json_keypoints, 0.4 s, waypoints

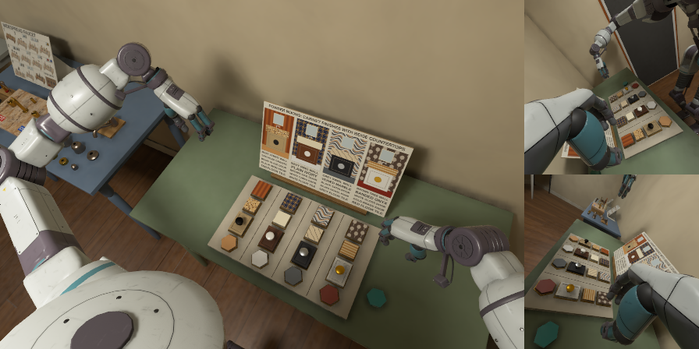R 560 -281 220, 0 1 -100, 35 94 1, 47, tips 21 24 153, 34 91 155, 9 92 154. L 563 378 407, 0 0 -100, -6 100 0, 46, tips 21 -24 153, 33 -91 155, 9 -91 154. Base. Camera 160 -197 1143, 41 35 -84, 49 -86 -13
{"right": {"points": [559.6, -282.0, 339.9, 548.2, -312.3, 219.5, 571.8, -249.7, 220.2], "thumb": [21.0, 24.2, 153.4], "index": [33.9, 91.1, 154.7], "middle": [9.2, 91.8, 154.2]}, "left": {"points": [563.1, 378.1, 527.4, 561.0, 410.9, 407.3, 565.3, 344.7, 407.5], "thumb": [20.9, -24.4, 153.2], "index": [33.2, -91.2, 154.8], "middle": [9.2, -91.1, 154.0]}, "base": [0.0, 0.0, 0.000]}

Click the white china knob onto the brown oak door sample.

{"right": {"points": [567.5, -310.5, 349.4, 556.1, -341.6, 229.3, 578.9, -278.6, 229.5], "thumb": [21.2, 23.7, 153.4], "index": [33.5, 91.1, 154.7], "middle": [8.7, 92.3, 154.1]}, "left": {"points": [563.3, 378.0, 527.4, 561.1, 411.0, 407.3, 565.4, 344.5, 407.5], "thumb": [21.1, -23.9, 153.1], "index": [33.2, -91.8, 154.8], "middle": [8.7, -91.0, 154.0]}, "base": [-0.2, -0.1, 0.000]}
